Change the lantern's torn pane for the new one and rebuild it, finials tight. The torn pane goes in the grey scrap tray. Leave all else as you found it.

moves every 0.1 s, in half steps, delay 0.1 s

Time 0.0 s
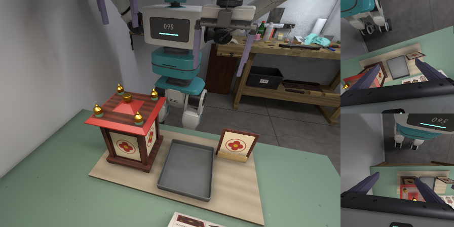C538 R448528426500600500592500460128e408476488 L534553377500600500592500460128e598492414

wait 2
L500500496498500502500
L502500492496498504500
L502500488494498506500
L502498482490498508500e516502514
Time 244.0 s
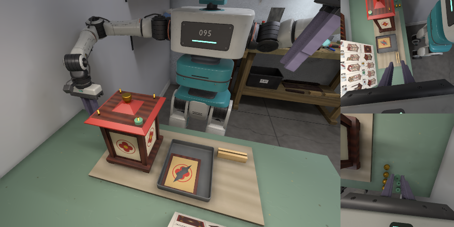C538 R410617395500600500403500525023e406537468 L570538351470595508525500597028e648509379

R543406439
R543406439
R543406439
R543406439
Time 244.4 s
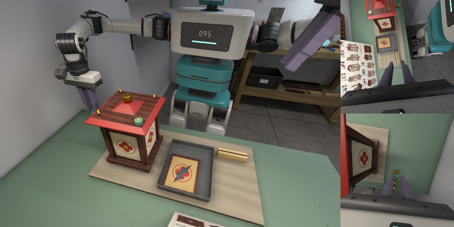C538 R418599383500600500403500525023e407531458 L570538351470595508525500597028e648509379

R543406439
R543408436
R550420428
R555436420
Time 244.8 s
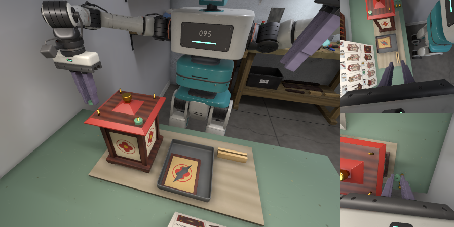C538 R429576368500600500403500525023e416521438 L570538351470595508525500597028e648509379

R555458420
R550474428
R535488450
R520496471
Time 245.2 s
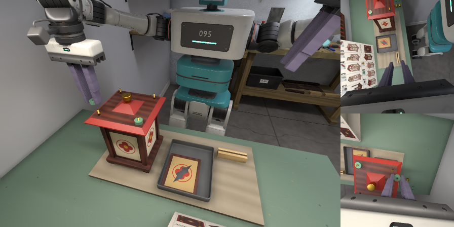C538 R439568353500600501403500525023e425517425 L570538351470595508525500597028e648509379

R508498486
R503500493
R502500496
hold
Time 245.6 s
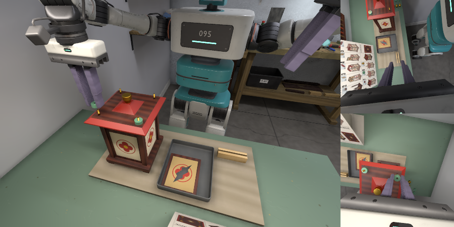C538 R442568349500600500403500525023e429517421 L570538351470595508525500597028e648509379

hold
R498500501
hold
hold
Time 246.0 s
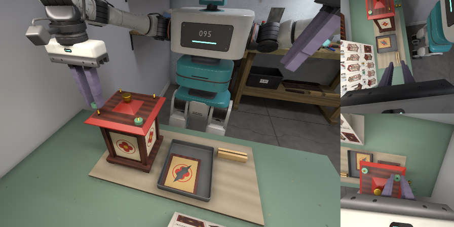C538 R442568349500600500403500525023e429517421 L570538351470595508525500597028e648509379

hold
R500502500
R500506500
R500508500
R500508500
R500508500
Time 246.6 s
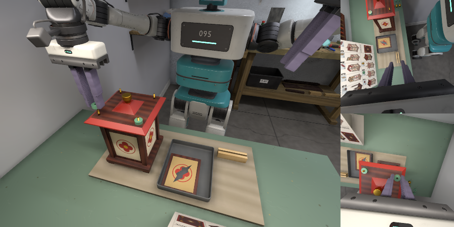C538 R442568349500600500403500525023e428517421 L570538351470595508525500597028e648509379

R500510500
R498510501
R498510501
R500510500
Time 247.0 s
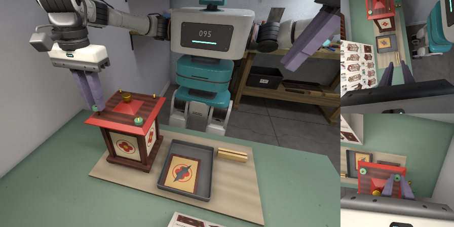C538 R442571349500600500403500525023e428518421 L570538351470595508525500597028e648509379

R500510500
R500510500e499496503
R500510500
R500508500
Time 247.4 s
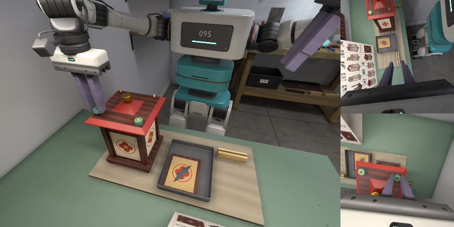C538 R442573349500600500403500525023e428518421 L570538351470595508525500597028e648510379

R500510500
R500510500
R500510500
R500506500500500500513
